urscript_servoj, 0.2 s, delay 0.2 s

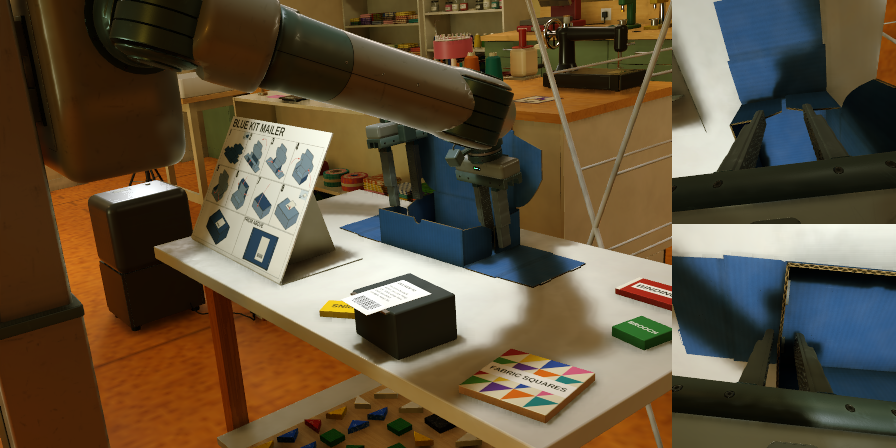R joints 67 13 -82 64 62 -78 51, 732 -67 33, 13 0 -99, -1 100 0, 30. L joints 90 26 -120 76 102 -56 -41, 697 170 83, 1 -11 -99, 100 5 1, 54. Torso joints 775. Base. Camera -245 -1100 516, 49 82 -29, 84 -54 -10
servoj([1.1628, 0.2281, -1.4237, 1.1172, 1.0878, -1.3590, 0.8957]) # right
rq_move(196) # right
servoj([1.5792, 0.4456, -2.0894, 1.3286, 1.7849, -0.9856, -0.7082]) # left
rq_move(147) # left
set_torso([0.775])
set_base([0.000, 0.000, 0.0000])

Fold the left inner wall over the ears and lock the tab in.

servoj([1.1493, 0.2590, -1.4339, 1.1824, 1.0592, -1.3442, 0.9106]) # right
servoj([1.5611, 0.4386, -2.0913, 1.3110, 1.7877, -0.9819, -0.7210]) # left
rq_move(143) # left
set_base([0.000, 0.000, 0.0001])
